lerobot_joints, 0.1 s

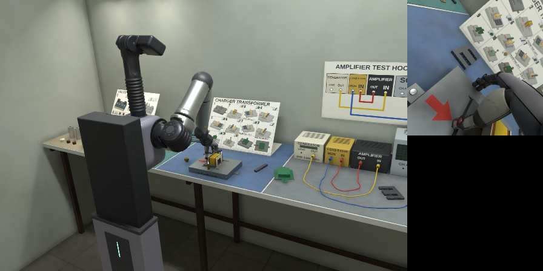R joints 131 0 17 116 39 28 -34, 490 -57 42, 0 0 -100, 100 0 0, 67, tips 14 -1 105, 20 79 105, 5 79 105, -9 34 55. Torso joints 751. Base. Camera -895 -896 766, 79 50 -35, 51 -86 -6
{"j1.pos": 130.5, "j2.pos": -0.2, "j3.pos": 17.2, "j4.pos": 116.2, "j5.pos": 39.0, "j6.pos": 28.2, "j7.pos": -34.1, "grip.pos": 83, "thumb_x.pos": 13.7, "thumb_y.pos": -0.6, "thumb_z.pos": 104.7, "index_x.pos": 19.9, "index_y.pos": 79.3, "index_z.pos": 105.4, "middle_x.pos": 5.5, "middle_y.pos": 79.1, "middle_z.pos": 105.0, "ring_x.pos": -8.5, "ring_y.pos": 34.1, "ring_z.pos": 55.5, "t1.pos": 751.5, "forward.pos": 0.0, "left.pos": 0.0, "turn_left.pos": 0.0}

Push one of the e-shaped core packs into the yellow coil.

{"j1.pos": 130.6, "j2.pos": 0.1, "j3.pos": 17.0, "j4.pos": 116.2, "j5.pos": 38.6, "j6.pos": 28.2, "j7.pos": -34.2, "grip.pos": 83, "thumb_x.pos": 10.9, "thumb_y.pos": -0.6, "thumb_z.pos": 103.7, "index_x.pos": 19.9, "index_y.pos": 79.2, "index_z.pos": 105.4, "middle_x.pos": 5.5, "middle_y.pos": 79.0, "middle_z.pos": 105.0, "ring_x.pos": -8.5, "ring_y.pos": 34.1, "ring_z.pos": 55.6, "t1.pos": 751.5, "forward.pos": 0.0, "left.pos": 0.1, "turn_left.pos": 0.0}
